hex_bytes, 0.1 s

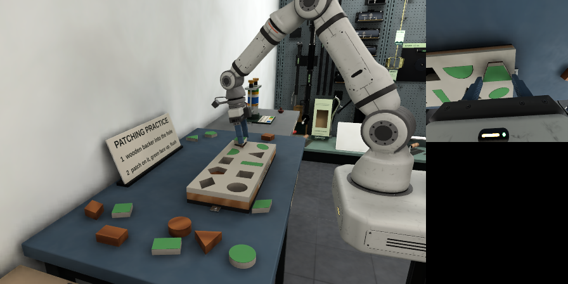R 112 343 1081, 20 98 -7, 34 0 94, 66. Base. Camera 420, 0 32 95, 100 1 0

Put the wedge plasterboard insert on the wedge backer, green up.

8008008008008008006F7800800800
